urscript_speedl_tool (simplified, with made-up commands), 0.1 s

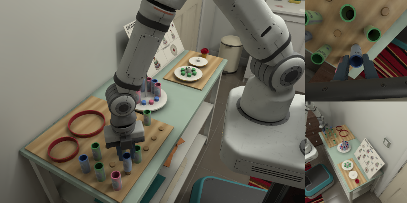R -81 597 484, 0 100 0, 97 0 24, 27. Base. Camera 1447, 0 62 79, 100 0 0

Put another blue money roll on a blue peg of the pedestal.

speedl(in_tool([0.107, 0.026, -0.165, 0.00, 0.00, 0.00]), a=5)
rq_move(198)
set_base([0.000, 0.000, 0.00])
